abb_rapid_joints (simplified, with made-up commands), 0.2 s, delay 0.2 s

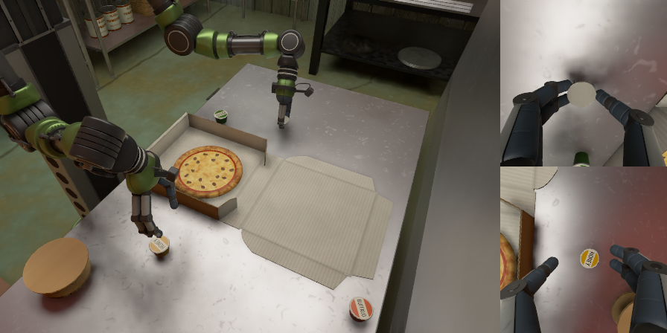R joints 10 11 106 34 -111 75, 569 -257 105, 33 -13 -94, 20 -96 21, 76, tips 0 -47 145, 12 47 147, -12 46 146. L joints 13 25 72 40 -95 96, 627 275 30, 0 0 -100, 26 -97 0, 33, tips 0 25 145, 12 -25 146, -12 -25 146. Torso joints 706. Base. Camera 939 -547 710, -32 61 -72, 88 47 0
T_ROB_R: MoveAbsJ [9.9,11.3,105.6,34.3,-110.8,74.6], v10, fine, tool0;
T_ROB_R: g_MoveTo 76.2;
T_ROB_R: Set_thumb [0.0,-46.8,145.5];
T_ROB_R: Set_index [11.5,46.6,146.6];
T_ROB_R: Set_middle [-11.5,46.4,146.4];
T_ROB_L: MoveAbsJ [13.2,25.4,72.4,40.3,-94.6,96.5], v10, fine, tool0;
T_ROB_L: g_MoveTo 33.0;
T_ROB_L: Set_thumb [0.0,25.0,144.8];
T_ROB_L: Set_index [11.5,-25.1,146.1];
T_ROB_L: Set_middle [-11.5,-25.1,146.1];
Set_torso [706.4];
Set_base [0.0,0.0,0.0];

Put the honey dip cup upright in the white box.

T_ROB_R: MoveAbsJ [15.6,17.3,97.3,41.8,-109.5,100.7], v200, fine, tool0;
T_ROB_R: g_MoveTo 76.1;
T_ROB_R: Set_thumb [0.0,-47.1,145.5];
T_ROB_R: Set_index [11.5,46.3,146.5];
T_ROB_R: Set_middle [-11.5,46.6,146.5];
T_ROB_L: g_MoveTo 18.5;
T_ROB_L: Set_thumb [0.0,16.8,142.5];
T_ROB_L: Set_index [11.5,-19.0,144.7];
T_ROB_L: Set_middle [-11.5,-18.8,144.7];
